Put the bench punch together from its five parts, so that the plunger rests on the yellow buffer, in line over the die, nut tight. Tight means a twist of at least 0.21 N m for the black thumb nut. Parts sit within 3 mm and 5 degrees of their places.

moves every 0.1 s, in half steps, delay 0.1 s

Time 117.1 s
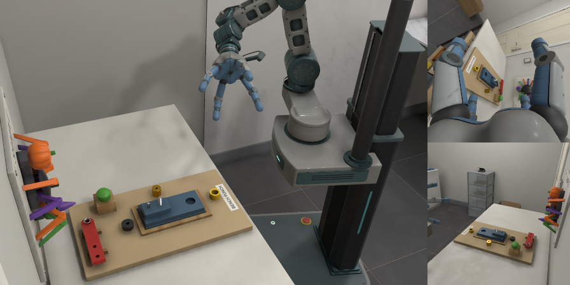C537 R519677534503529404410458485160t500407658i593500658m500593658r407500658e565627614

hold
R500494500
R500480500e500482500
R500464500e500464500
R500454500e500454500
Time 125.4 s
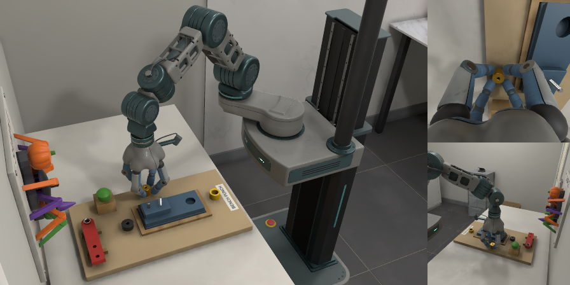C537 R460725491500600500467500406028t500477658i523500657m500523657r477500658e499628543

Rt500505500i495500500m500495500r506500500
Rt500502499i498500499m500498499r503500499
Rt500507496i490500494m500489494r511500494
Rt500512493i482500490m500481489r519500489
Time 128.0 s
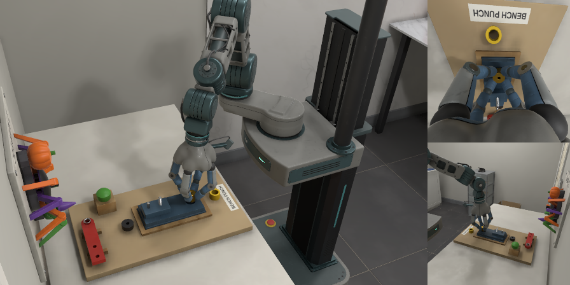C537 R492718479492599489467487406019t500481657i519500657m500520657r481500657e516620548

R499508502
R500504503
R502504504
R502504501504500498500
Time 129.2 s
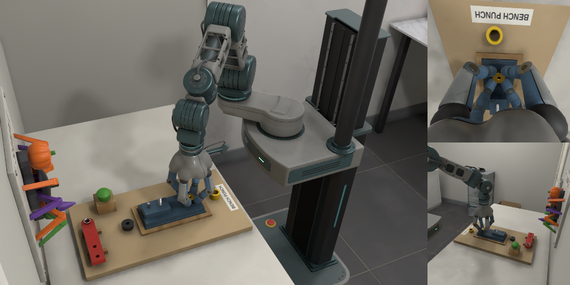C537 R491722479499600499467499406019t500481657i519500657m500520657r481500657e512624541

Rt500504498i493500497m500493497r507500497
R500496500t500499500i501500500m500501500r499500500
R500492500t500497500i503500500m500503500r497500500
R500480500t500496500i505500500m500505500r496500500
R498466499502496501500t500484500i516500500m500516500r484500500
R485446494500482507500t500478500i521500500m500521500r478500500
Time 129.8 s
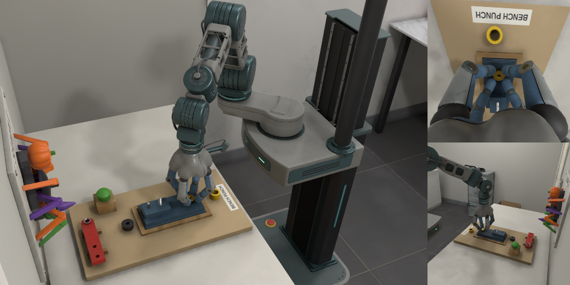C537 R491720479499600499467498406026t500478657i522500657m500523657r478500658e512623541

R468434487498466513500t500483500i517500500r483500500
R449438478497450518500m500509500
R432452471498440523500
R425472468500436527500
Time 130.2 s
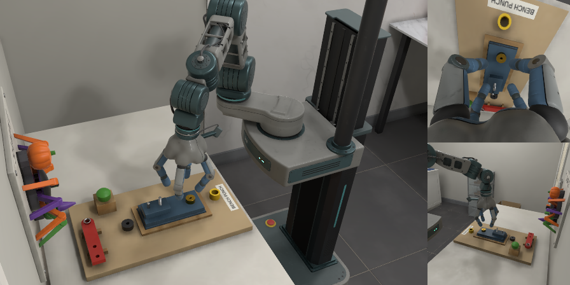C537 R485707476491600496490495401066t500457657i542500657m500543657r458500658e513620543

R425488468505438528500
R425500468508438530500
R425508468509438531500
R425518471512438531500
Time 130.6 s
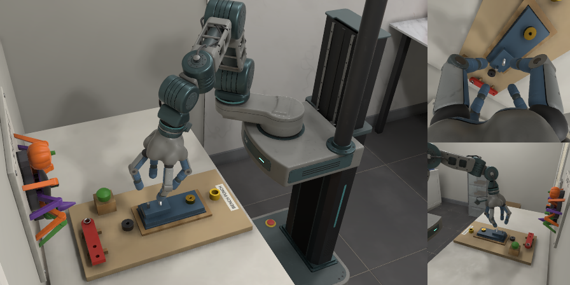C537 R468703469476597491536500407068t500457657i543500657m500543658r457500658e512621538

R423522469512438531500
R421530465515438531500e479530468
R417536465518442530500
R414542465520450524500
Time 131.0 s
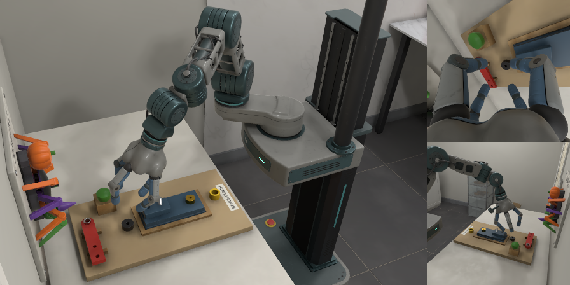C537 R452707462461591485571520433068t500457657i543500657m500543658r457500658e508625532

R418546463516458516500
R434546472509476509500
R453538483502492504500
R477522491
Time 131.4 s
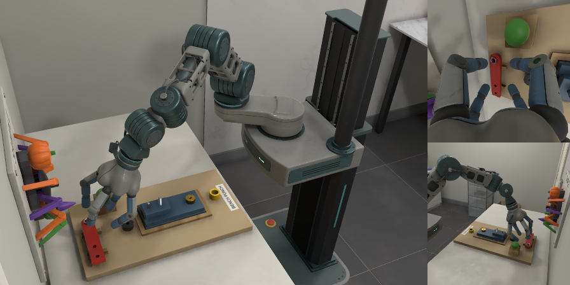C537 R434717455455588483584536460068t500457657i543500657m500543658r457500658e499635521

R492508494
hold
hold
R500502500501500498500m500499500r502500500
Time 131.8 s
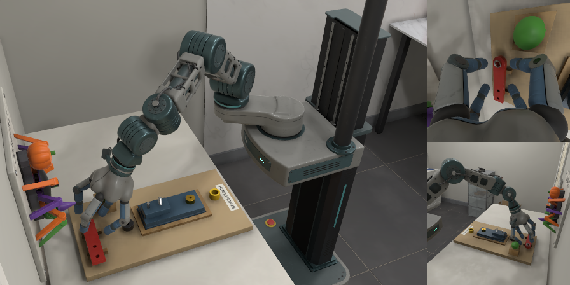C537 R432719454455588483584536460068t500457657i543500657m500543658r457500658e498635520

R496502499503500492500t500504499i493500499m500493498r508500498
R491504496503500485500t500500501i499500500m500499500r502500500
R488506496504500481500t500506499i491500498m500491498r509500498
R488506496505500479500t500500501i501500501m500502501r497500501
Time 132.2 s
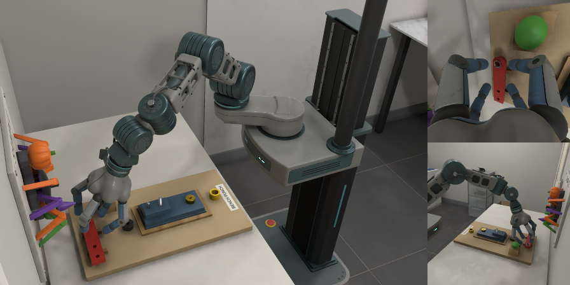C537 R431720454460590485586532460062t500458657i540500657m500540657r461500657e496636519

R490506497506498477500i502500501
R491508496505498476500r495500501
R492508497505500476500t500499500
R492508497506500477500
